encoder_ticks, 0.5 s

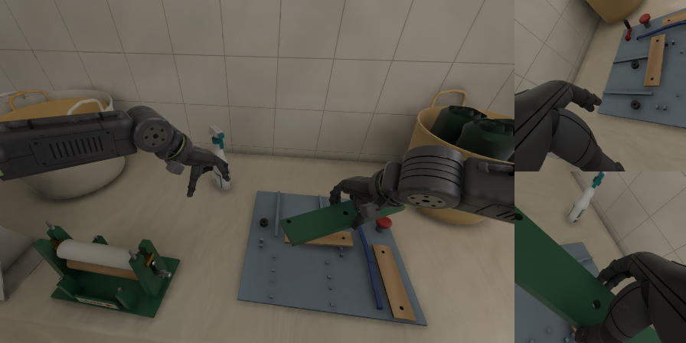R joints 109 73 -106 134 67 -62 52, 447 -220 281, 0 0 -100, 96 27 0, 52, tips 13 7 105, 20 72 105, 5 72 106, -9 36 47, -19 35 43. L joints 107 38 -110 95 103 -45 -1, 561 80 282, -3 3 -100, -59 81 4, 81, tips 13 11 103, 20 -89 104, 6 -90 105, -9 -34 56, -18 -33 50. Torso joints 744. Base. Camera 140 -7 661, 77 -6 -63, -7 -100 0
3286,2878,839,3571,2806,1340,2639,52,13,7,105,20,72,105,5,72,106,-9,36,47,-19,35,43,3268,2477,799,3126,3224,1533,2041,81,13,11,103,20,-89,104,6,-90,105,-9,-34,56,-18,-33,50,744,0,0,2048

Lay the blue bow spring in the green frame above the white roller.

3287,2878,840,3572,2808,1338,2638,38,14,40,97,19,54,103,5,55,102,-9,36,47,-18,35,43,3269,2478,799,3128,3223,1534,2042,81,13,11,103,20,-89,105,6,-89,105,-9,-34,56,-18,-33,50,744,-4,-23,1850
